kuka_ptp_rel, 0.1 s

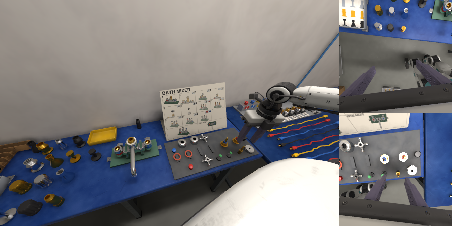R joints 67 113 -82 117 -88 74 -146, 248 -528 127, 1 1 -100, -49 -87 -1, 57. L joints 110 81 -81 122 -70 112 -134, 320 360 312, 0 0 -100, 0 -100 0, 128. Torso joints 377. Base. Head -30 40. Camera 144 -42 576, 66 -38 -64, -50 -87 0

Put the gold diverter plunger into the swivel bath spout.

R: PTP_REL {A1 -0.45, A2 -0.12, A3 -1.01, A4 -0.49, A5 -0.36, A6 -1.34, A7 -0.41}
